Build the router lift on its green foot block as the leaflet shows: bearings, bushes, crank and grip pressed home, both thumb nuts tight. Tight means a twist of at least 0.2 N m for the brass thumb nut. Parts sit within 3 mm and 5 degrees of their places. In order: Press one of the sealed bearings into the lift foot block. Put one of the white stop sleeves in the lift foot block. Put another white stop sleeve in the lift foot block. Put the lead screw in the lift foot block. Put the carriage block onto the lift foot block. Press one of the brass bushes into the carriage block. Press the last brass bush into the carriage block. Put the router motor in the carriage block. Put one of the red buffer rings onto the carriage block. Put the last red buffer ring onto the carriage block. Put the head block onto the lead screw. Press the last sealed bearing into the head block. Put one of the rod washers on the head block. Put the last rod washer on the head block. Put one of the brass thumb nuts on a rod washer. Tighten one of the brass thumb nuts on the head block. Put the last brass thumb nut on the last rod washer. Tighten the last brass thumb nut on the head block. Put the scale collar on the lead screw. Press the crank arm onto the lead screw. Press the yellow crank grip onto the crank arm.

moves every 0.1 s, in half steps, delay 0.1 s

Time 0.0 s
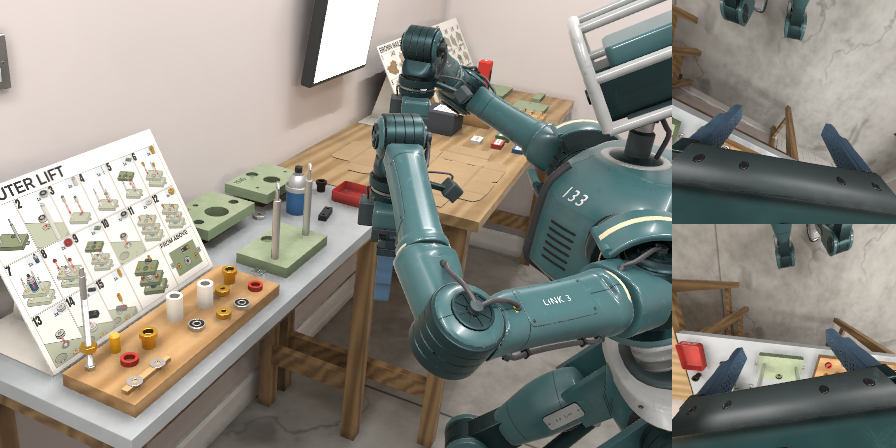C525 R543610563500600500490500401110e575589622 L528627478500600499489499401110e541604413

hold
R500496500 L500496500
R500488500e500488500 L500488500e500488500
R500476500e500476500 L500476500e500476500
R500466500e500464500 L500466500e500464500
R500456500e500458500 L500456500e500458500
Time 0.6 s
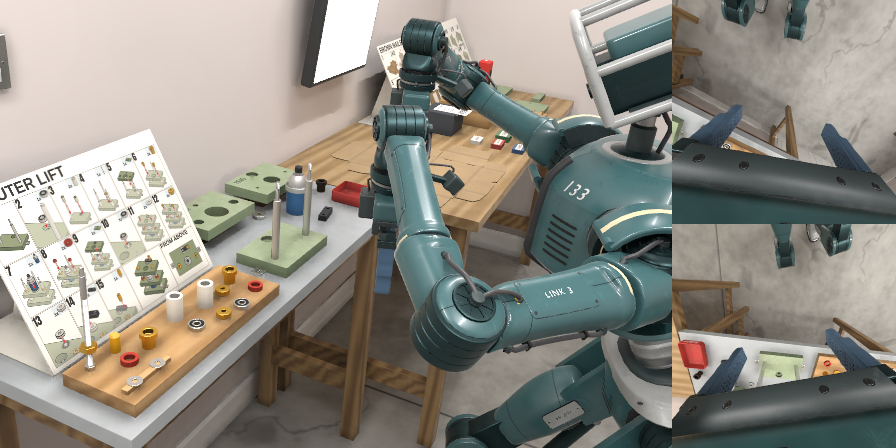C525 R543606563500600500490500401110e575587622 L528623478500600499489499401110e541601413

R500448500e498452498 L500446500e500452502
R500448500e498454498 L500448500e500452502
R500458500e500458500 L500458500e500458500
R500458500e500458500 L500460500e500460500
R500458500e500458500 L500458500e500458500
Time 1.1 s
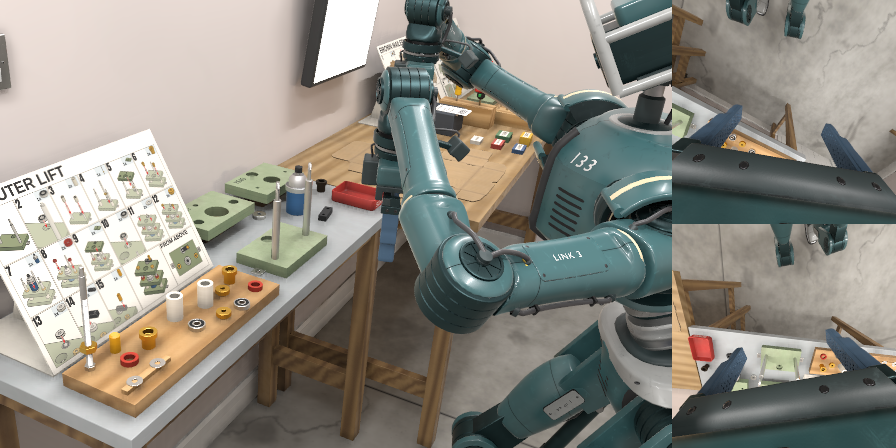C525 R543594563500600500490500401110e574575621 L528610478500600499489499401110e541589413

R500458500e500458500 L500458500e500458500
R500460500e500460500 L500460500e500460500
R500462500e500460500 L500462500e500460500
R500460500e500460500 L500460500e500460500
R500460500e500460500 L500460500e500460500
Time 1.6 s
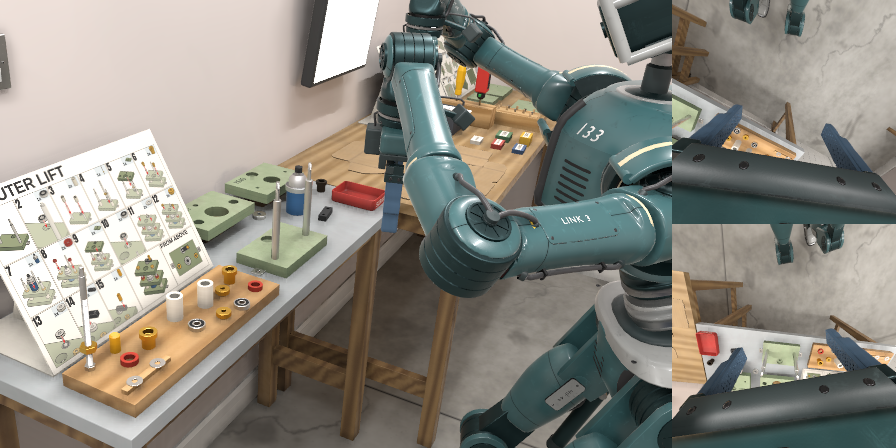C525 R543582563500600500490500401110e574564621 L528599478500600499489499401110e541578413

R500460500e500460500 L500460500e500460500
R500462500e500460500 L500462500e500460500
R500462500e500460500 L500462500e500460500
R500460500e500460500 L500460500e500460500
R500460500e500460500 L500460500e500460500
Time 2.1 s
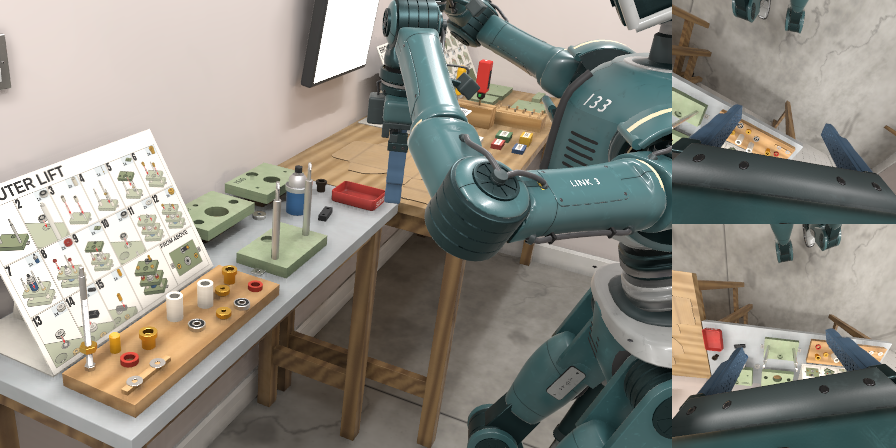C525 R543572563500600500490500401110e574553621 L528588478500600499489499401110e541567413

R500464500e500462500 L500464500e500462500
R500472500e502464502 L500472500e500466498
R500484500e502478502 L500484500e500478498
hold
hold
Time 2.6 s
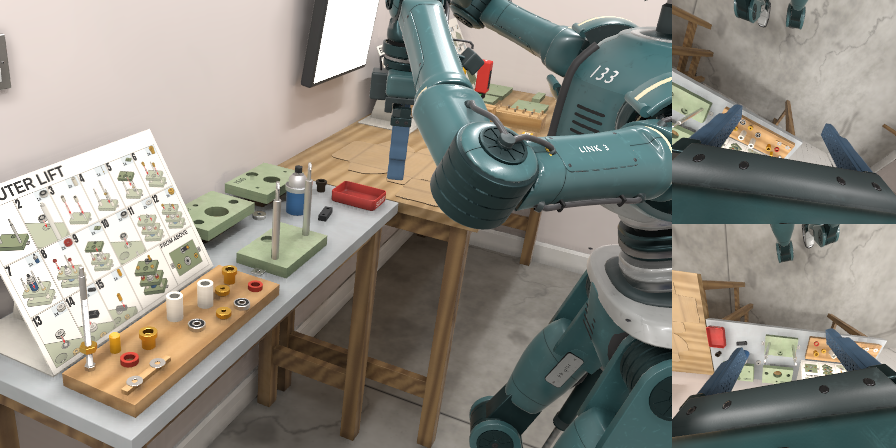C525 R543565563500600500490500401110e575544622 L528581478500600499489499401110e541558413

hold
hold
hold
B502499499
B510497496
B522493490
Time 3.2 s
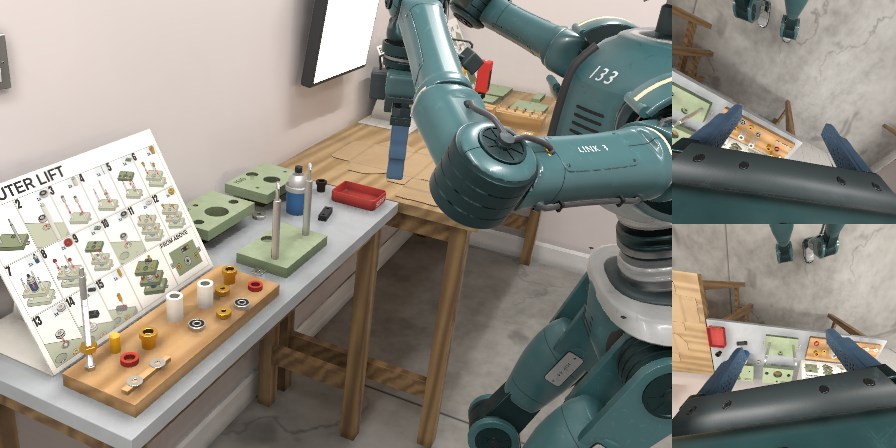C525 R542564563500600500490500401110e575544622 L527581479500600499489499401110e541558413

B535489483
B546486478
B554483475
B558481473
B559481472
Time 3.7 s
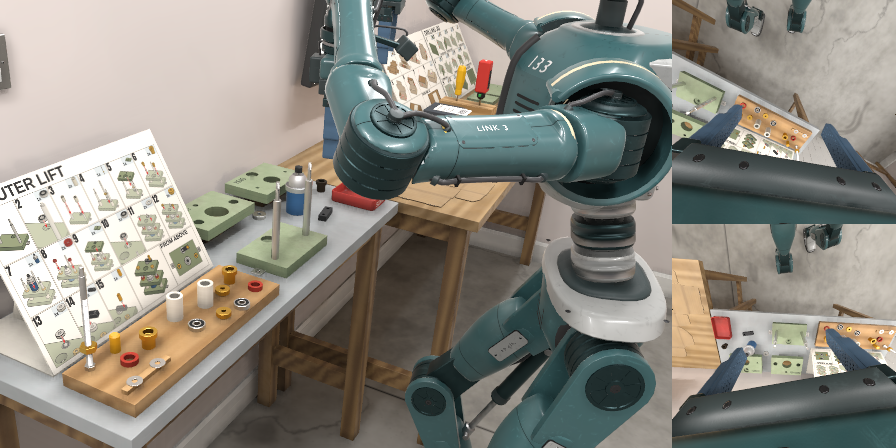C525 R525565579500600500482500402110e564544634 L504581496500600499481499402110e516558427

B559481473
B555482475
B547485478
L504498499 B537488482
B525492488
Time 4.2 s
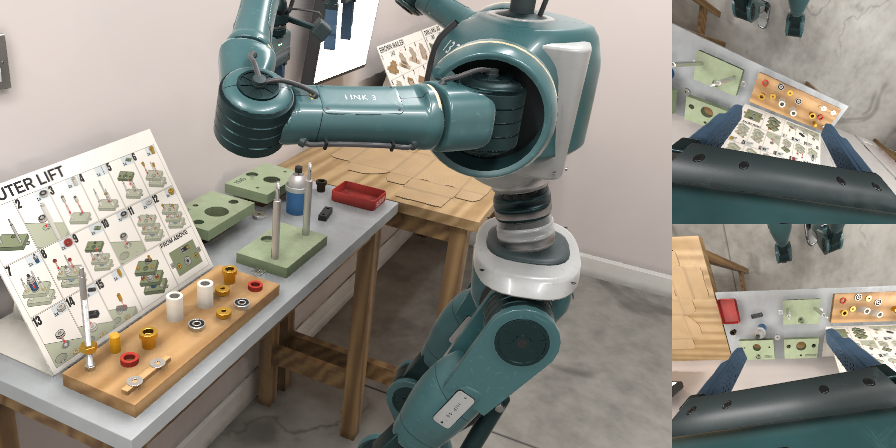C525 R505565602500600500473500404110e548544653 L476581521500600499472499404110e481558452

B512496494
hold
hold
hold
hold
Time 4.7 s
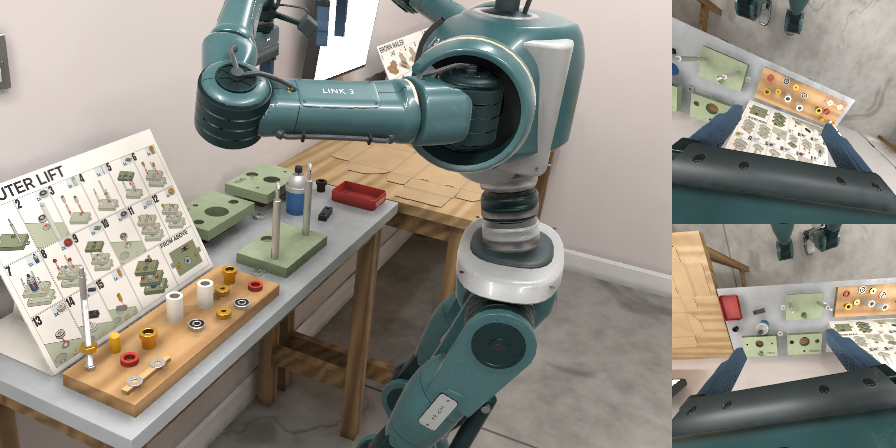C525 R503564605500600500472500404110e545544657 L473581524500600499471499404110e473558458

hold
hold
hold
hold
R495516513500508500460e515500507 L498524500500496500460e502500488
R492534529500516500460e532500515 L498552498500490500460e505500477
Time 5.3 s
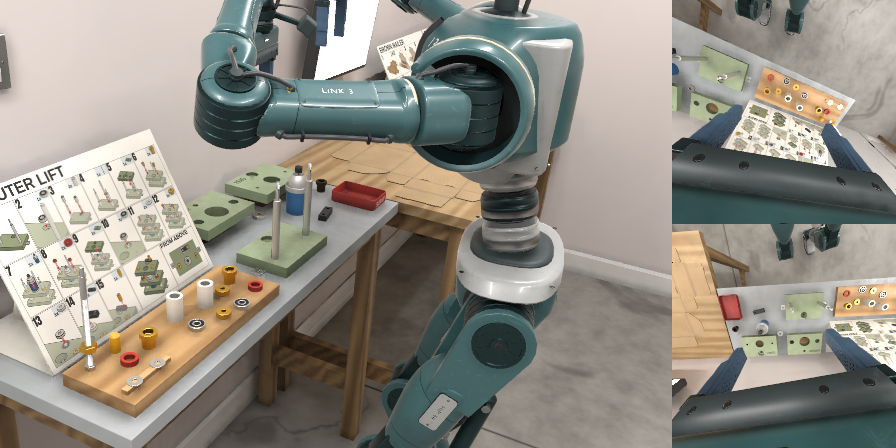C525 R502565605500600500471500404110e545544657 L473582525500600499471499404109e473558458

R489554545500524500460e546500522 L498578498500484500460e511500468
R484568556500530500460e551500521 L499598496500482500460e511500466
R481574561500532500460e543514519 L497608495500480500460e510518473
R481576563500534500460e535528518 L495610495502480500462e510538482
R480578565500534500461 L497610495502480500500
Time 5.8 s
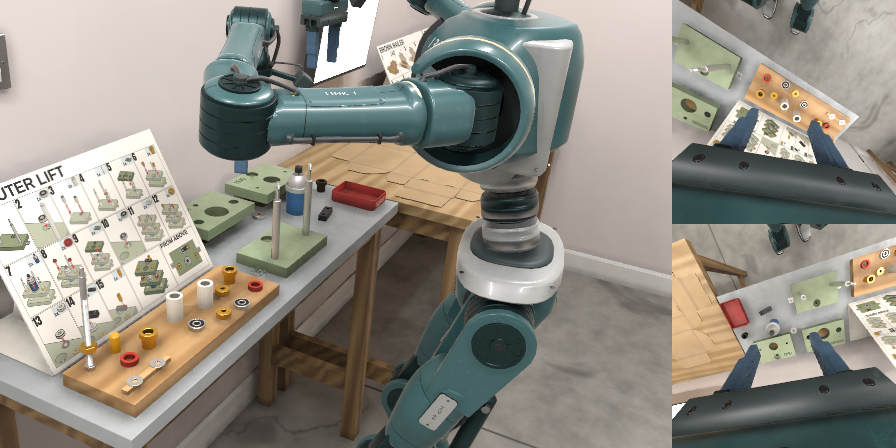C525 R498581619500600500448500414065e556545662 L472606524500600499486499401065e476560451

R482578566502534500500 L497612495500478500500
R483578564502536502500 L499612496500478500500
R483578564500536502500 L497610495502480500500
R483578564500534500500 L497610495502480502500e513558497
R481578563502534500500 L497610495500480502500
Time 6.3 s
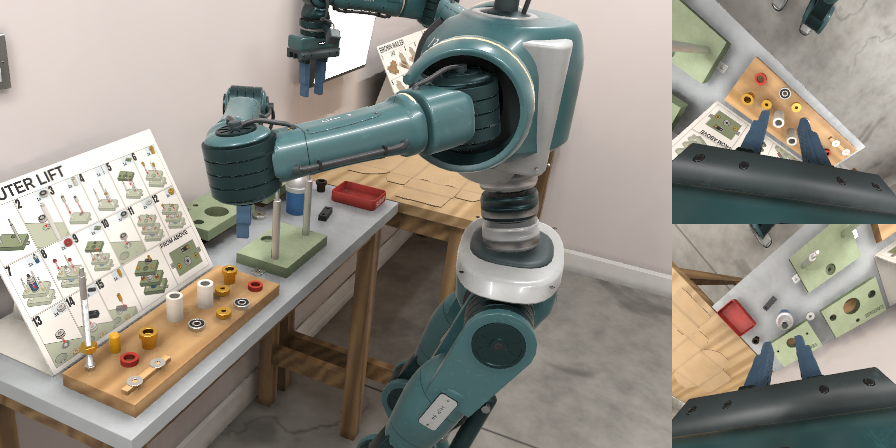C525 R494602636500600500423500436030e562554665 L472635523500600500506500400040e478573449

R481578563502534500500 L499608496500480500500
R480578565500536500500 L499600496500480500500
R483576564500534500500 L499578496502486500500
R483576564502534502500 L498552498502490500500
R483574560502534502500 L498526498
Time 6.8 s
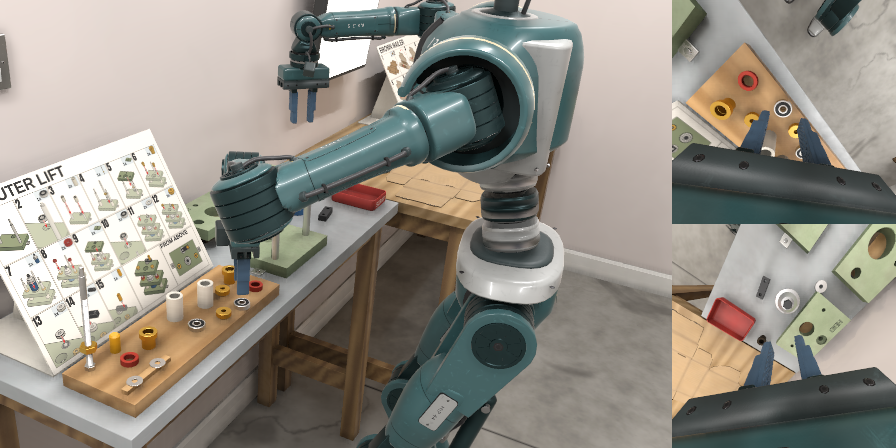C525 R488623654501600500407501463030e562561666 L471660522501600500522500402040e481586450

R482568556500530500500
R485552544500522500500 L500500500
R490534529502516502500
R495516513
hold
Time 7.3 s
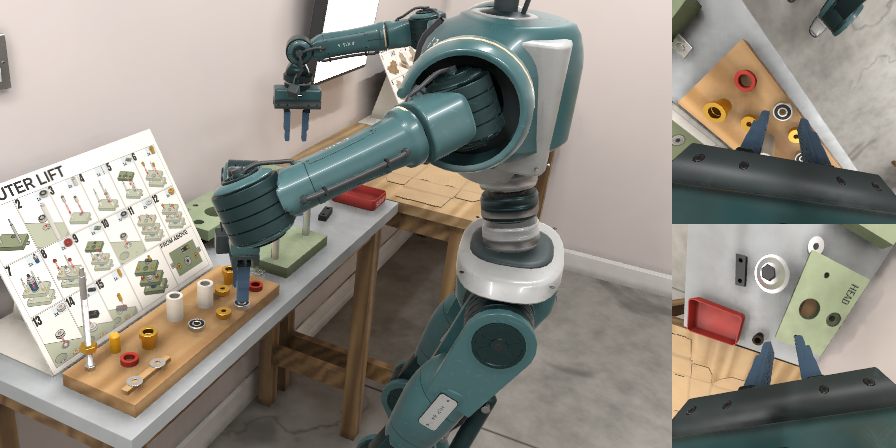C525 R485638665500600500401500485030e558566664 L471663521500600500523500403040e482588450

R500500500500500500500
hold
L500502502
L501514504500500502500
L503528507
L503532505
L502526500
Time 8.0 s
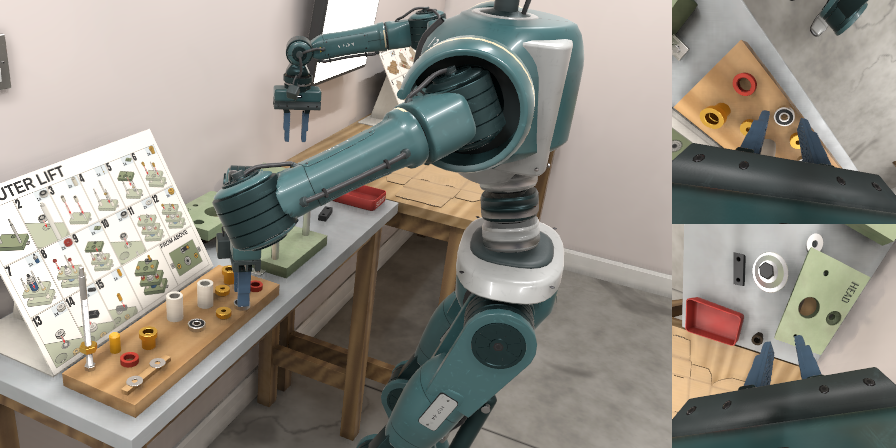C525 R485638665500600500401500485030e558566664 L472666522500600500523500403040e482589451

hold
L500504500
hold
L500500500500500500460
hold
hold
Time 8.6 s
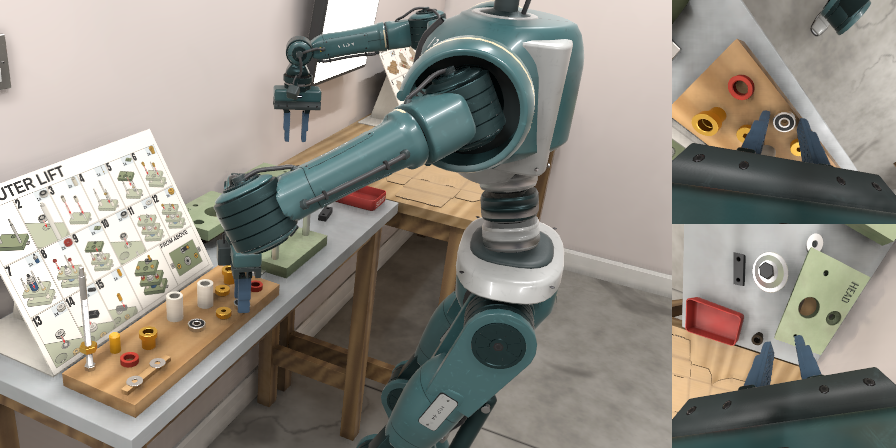C525 R485638665500600500401500485030e558566664 L472669522500600500523500403034e482591452

hold
hold
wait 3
L499476504
L497454516500504500500
L490446547500512500500
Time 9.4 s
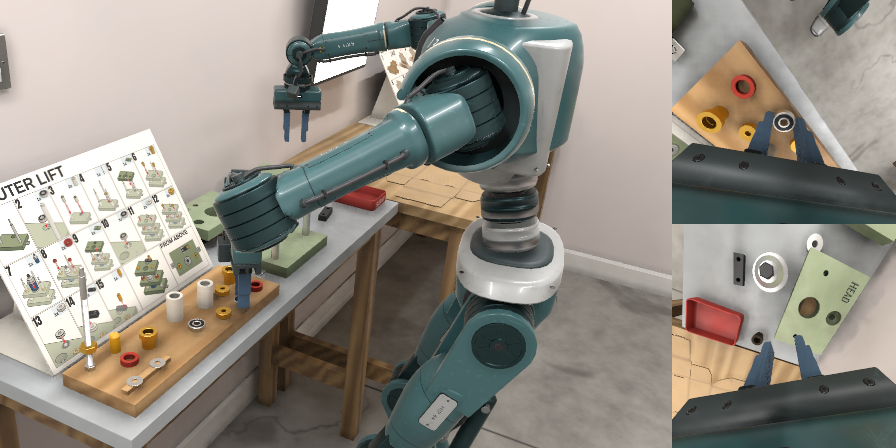C525 R485638665500600500401500485030e558566664 L471666523499600500523501403029e482590452

L487452581498520500500
L483458599498524500500
L482462607500528500500
L486470607502530500500
L493478611502530502500
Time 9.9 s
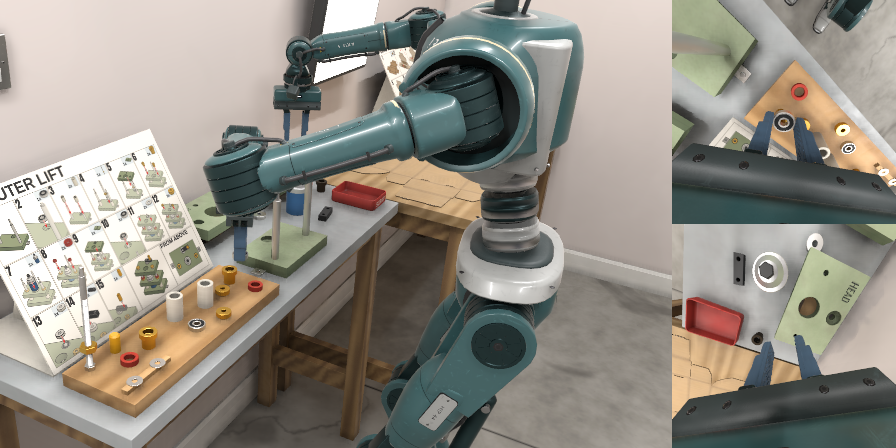C525 R485638665500600500401500485030e558566664 L468654546500600500502500400029e475587470

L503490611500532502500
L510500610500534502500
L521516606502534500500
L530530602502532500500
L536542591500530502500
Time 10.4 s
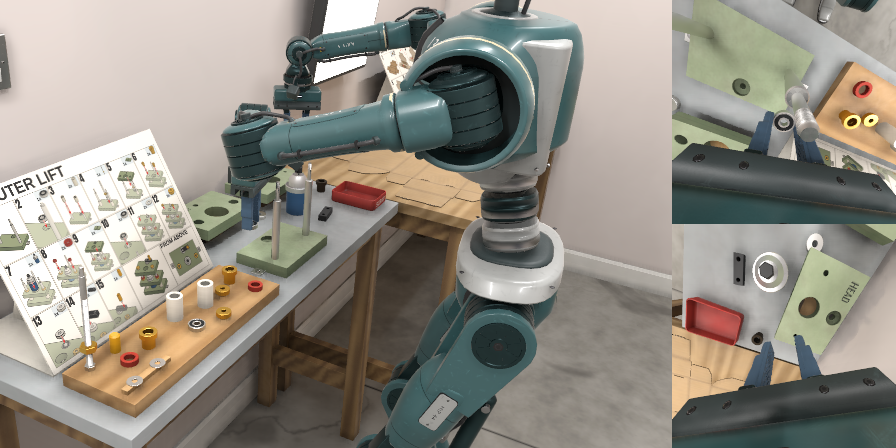C525 R485638665500600500401500485030e558566664 L470654575500600500472500404029e477586499

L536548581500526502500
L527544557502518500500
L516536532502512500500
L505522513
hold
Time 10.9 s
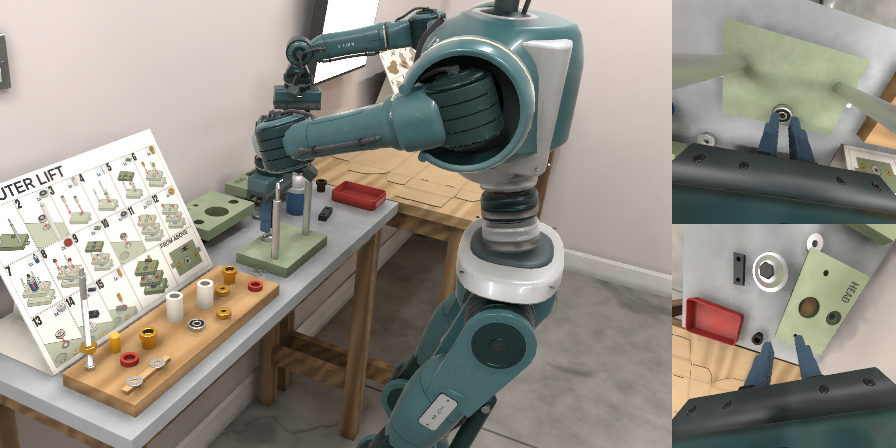C525 R485638665500600500401500485030e558566664 L477665591500600500456500410010e487590519

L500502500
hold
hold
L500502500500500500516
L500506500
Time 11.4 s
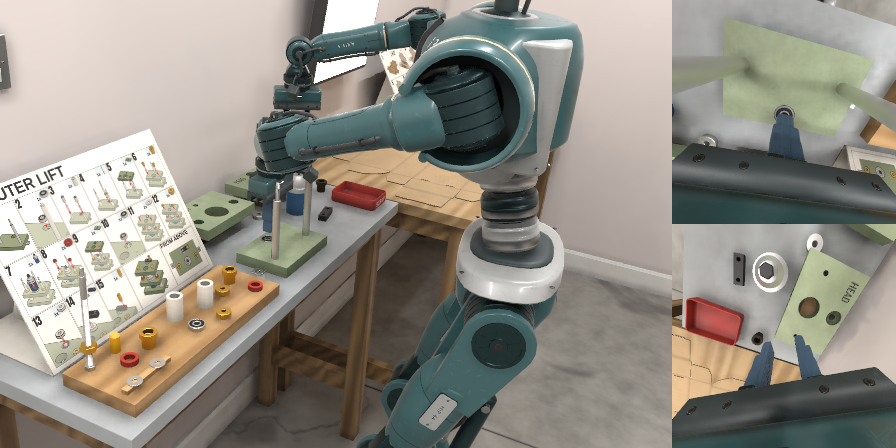C525 R485638665500600500401500485030e558566664 L478665591500600500456500410000e488591519

L500510500
L498512500
L498512500
L500508500
hold
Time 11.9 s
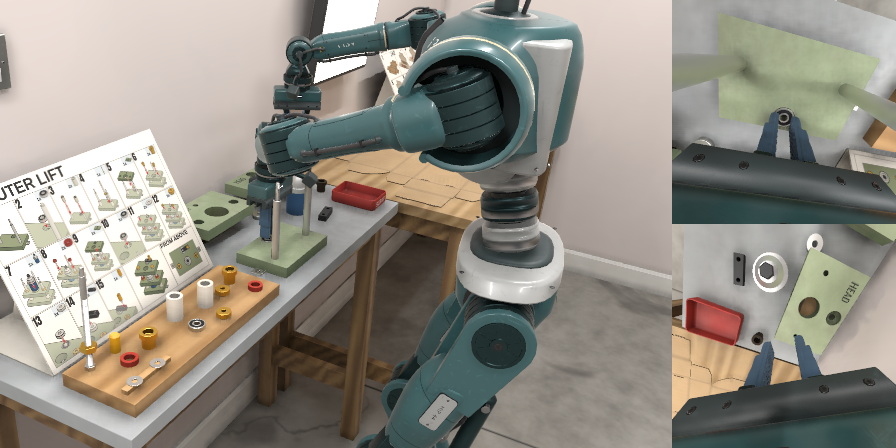C525 R485638665500600500401500485030e558566664 L477668591500600500456500410016e489592520

L500502500
L500506500
L500510500
L500510502
L500510500
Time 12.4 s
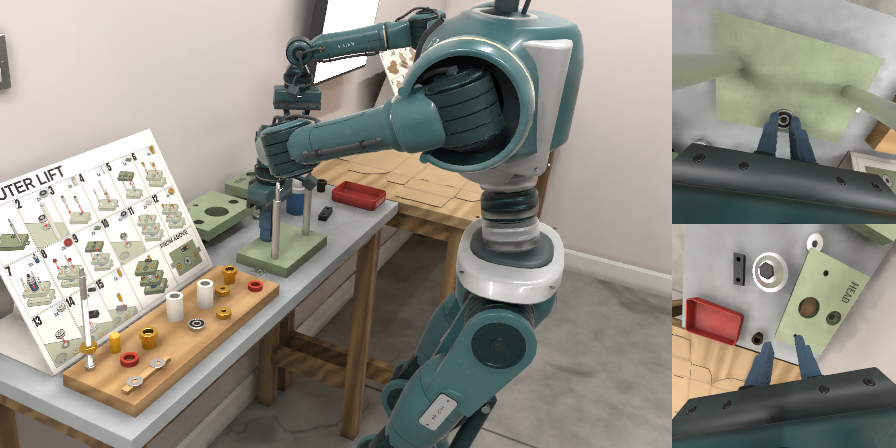C525 R485638665500600500401500485030e558566664 L477670591500600500456500410016e489592520

L500510500
L500514498
L500518500
L500518500
L500502500
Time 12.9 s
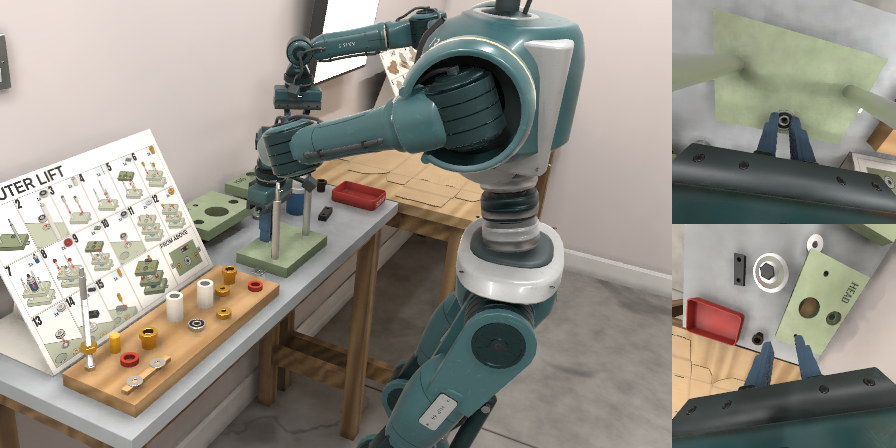C525 R485637665500600500401500485030e558566664 L477670591500600500455500411016e490593521

hold
hold
hold
hold
hold
L496480497
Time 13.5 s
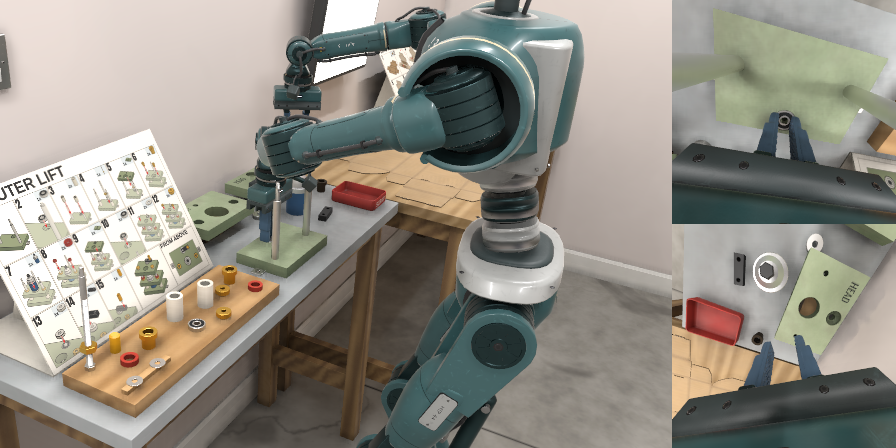C525 R485638665500600500401500485030e558566664 L477670591500600500455500410016e490593521

L489456492502498502500
L468440477506492511500
L449438459508486518500
L441442443510482522500
L442450435509482524522
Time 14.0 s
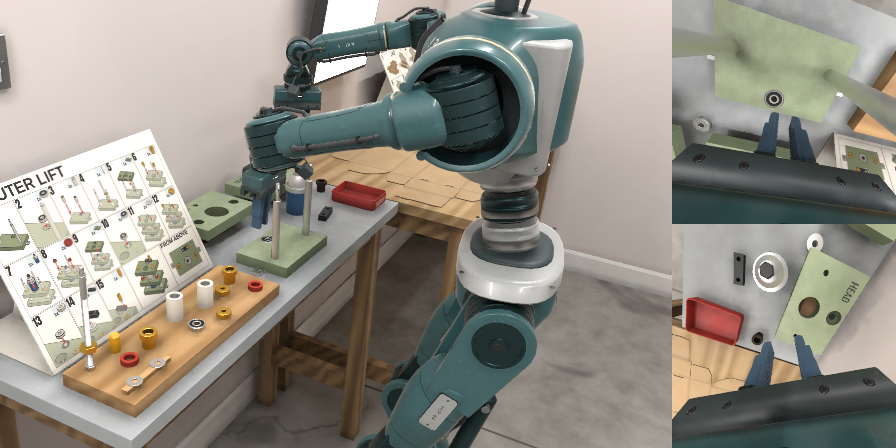C525 R485638665500600500401500485030e558566664 L471659586492600504460500408016e482587512

L451464422509480526500
L461476412506480528500
L471488404506480528500e484496409
L476492401506480528500
L481496398504480529500
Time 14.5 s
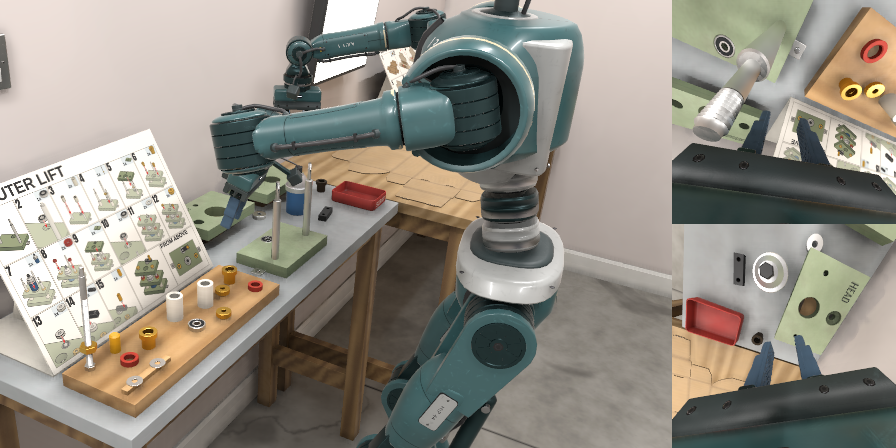C525 R485638665500600500401500485030e558566664 L459650565466594508478500403038e473581488

L481496398502482529500
L483502398502482529500
L485506397500480529500
L490512402501482527500
L495516409499482526500
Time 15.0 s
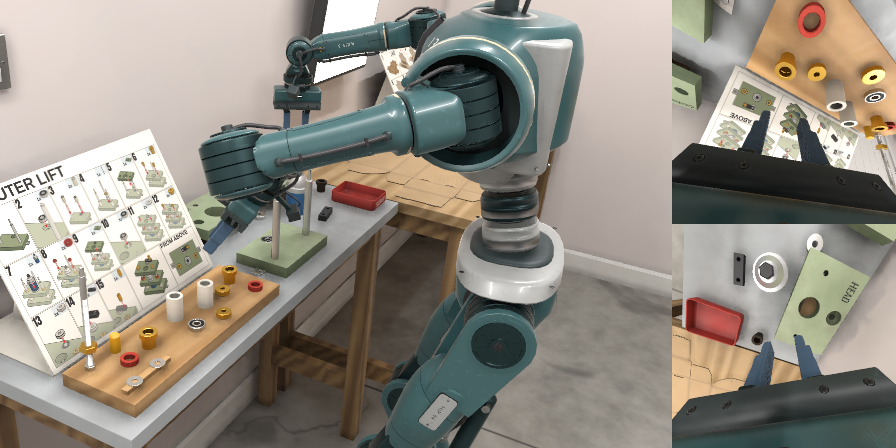C525 R485638665500600500401500485030e558566664 L454650538442581503495500400038e474581466

L498518430498486520500
L500514453499492512500
L499508475499496506500
hold
hold
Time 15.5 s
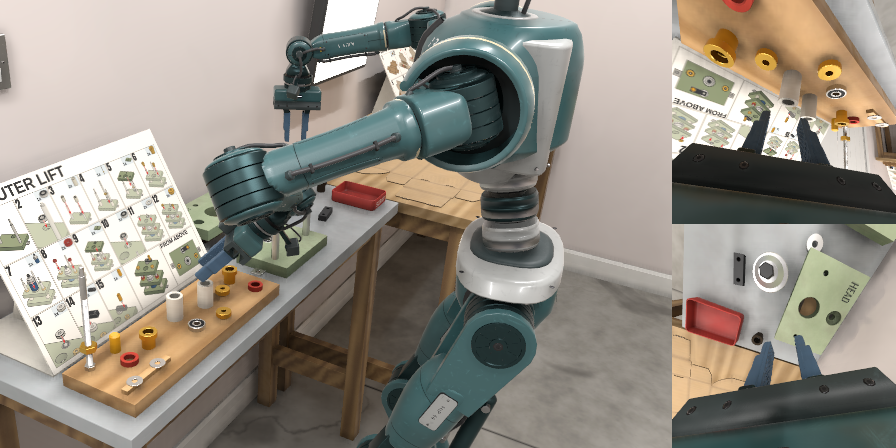C525 R485638665500600500401500485030e558566664 L453653522430571496506500400038e478584457

L500500502500500500500
L500502500
L502516500e498502510
L502530500e492494521
L500532502502500502500e490494527
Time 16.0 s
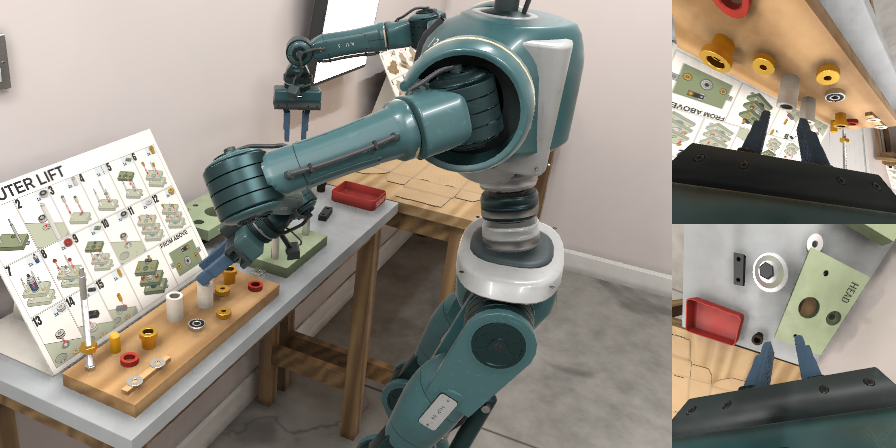C525 R485638665500600500401500485030e558566664 L454656522430571496506500400038e477584457

L500528502e491494523
L500524500e494496519
L500518500e497500516
L500512500e498500510
hold
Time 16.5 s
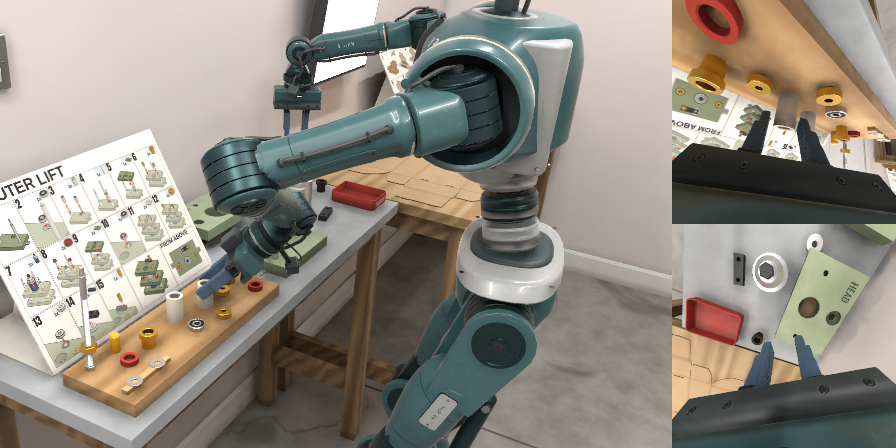C525 R485638665500600500401500485030e558566664 L454662522429570496506500400038e476583463

hold
hold
L500500500500500500462
hold
hold
hold
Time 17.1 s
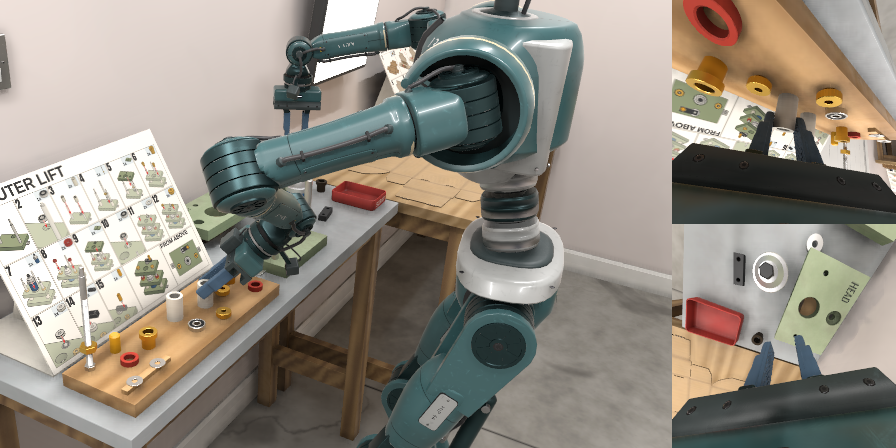C525 R485638665500600500401500485030e558566664 L454662522429570496506500400028e475583463

hold
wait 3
L502476502
L504452511500502500500
L510436541500510500500
L516434571500520500500
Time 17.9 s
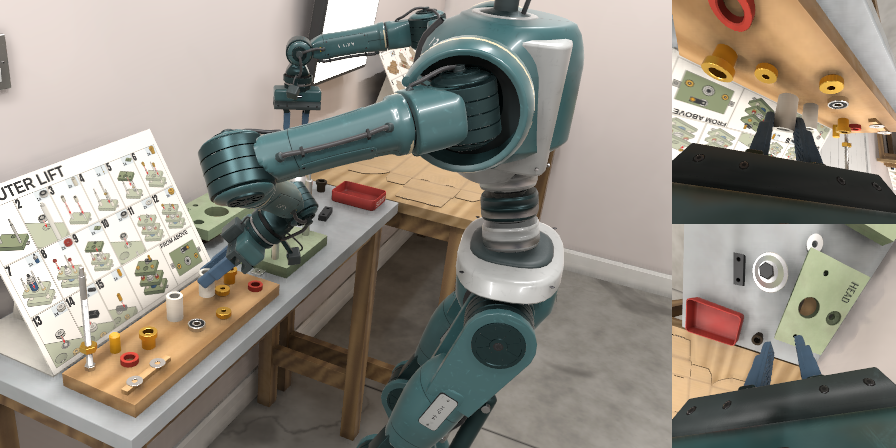C525 R485638665500600500401500485030e558566664 L454656524429570497504500400027e475580463

L520434588500524500500
L523438595500526500500
L527440594500528500500
L531440594500530500500
L536442593500532500500
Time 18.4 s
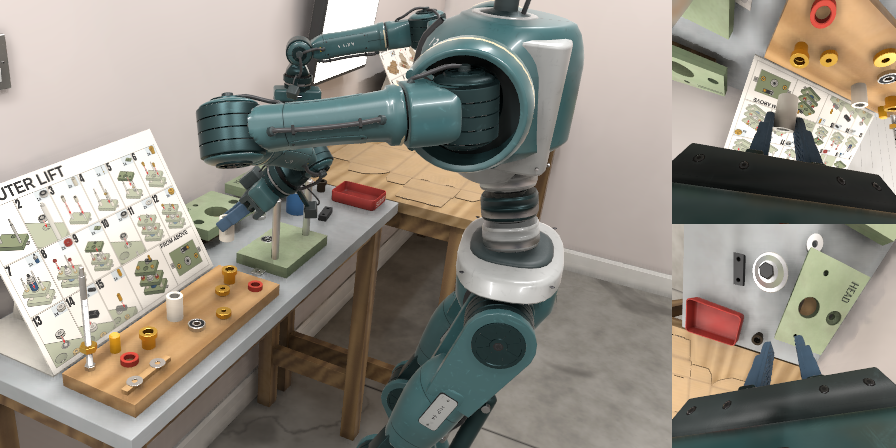C525 R485638665500600500401500485030e558566664 L461639547430570514481501402027e471572475

L540446594500532500500
L544446593500532500500
L546446593500532500500
L548448594500534500500
L552454593500532500500
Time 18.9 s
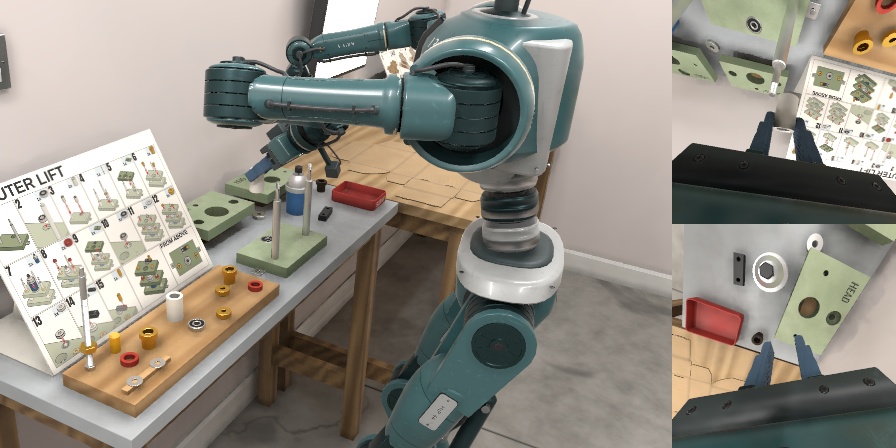C525 R485638665500600500401500485030e558566664 L472624572438570534452500412027e471564490

L561462588502530500500
L570472586502528500500
L575484579500526500500
L575492573500522500500
L556502553500514500500
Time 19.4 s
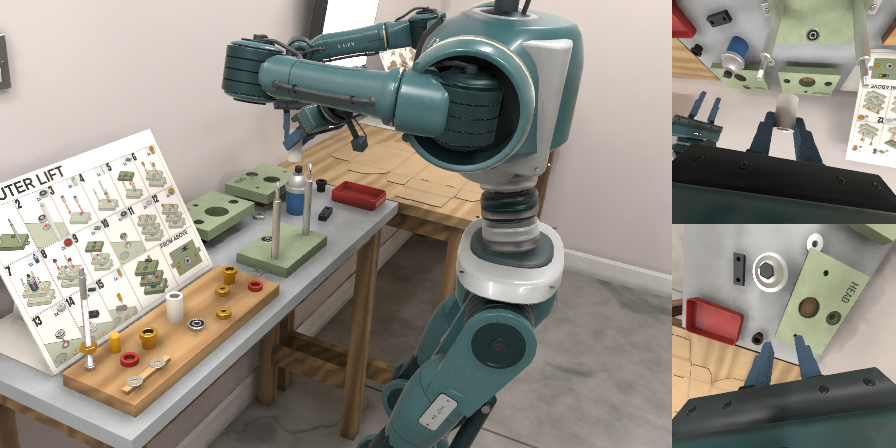C525 R485638665500600500401500485030e558566664 L490616595448570549431500427027e475560507

L535512530502508500500
L516510512
L504504503500502500500
hold
hold
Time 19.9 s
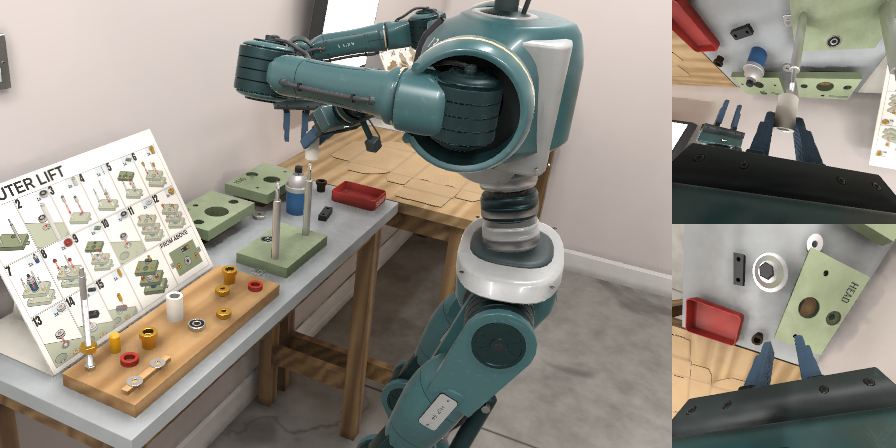C525 R485638665500600500401500485030e558566664 L496618601451570552427500431027e478561515

L498512500
L496526499
L496540499
L498544500
L500538498
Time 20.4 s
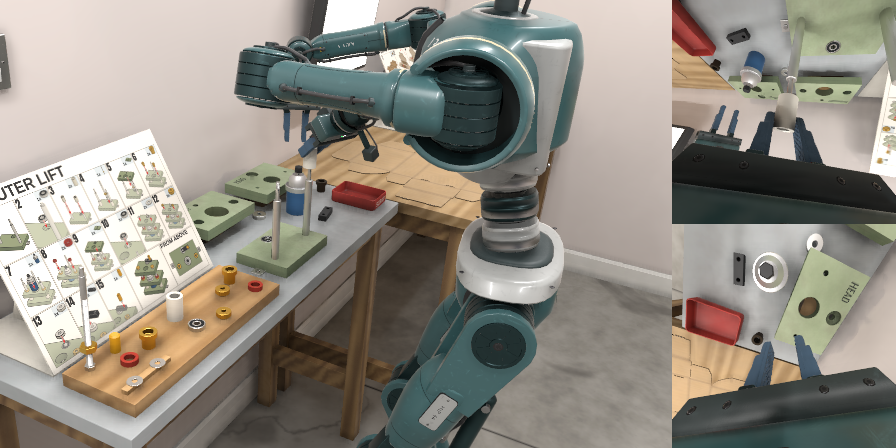C525 R485638665500600500401500485030e558566664 L495624601451570552427500431027e479563515

L502528498
L500522500
L500522500
L500528500
L500538500
